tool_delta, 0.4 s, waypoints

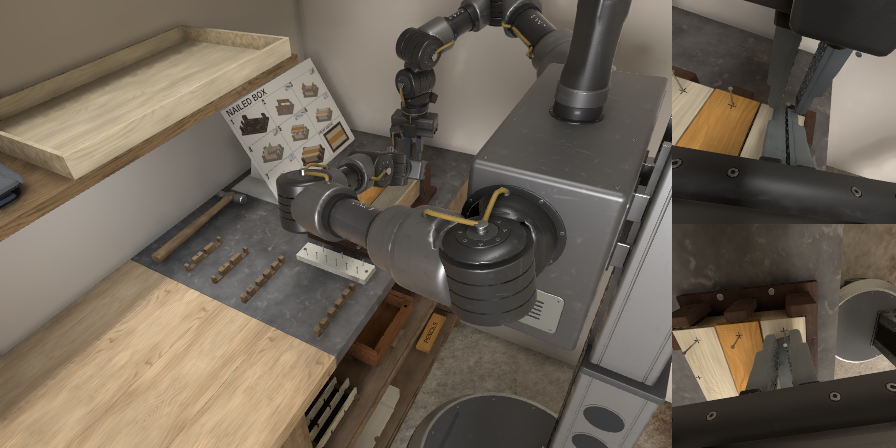R 151 662 1108, 0 100 0, 91 0 -42, 14. L 145 685 1094, 36 49 79, 91 0 -42, 1. Base. Camera 1589, -5 62 78, 100 9 0

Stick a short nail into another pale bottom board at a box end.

R500507494500500499500 L498500501500501500499 B500500500
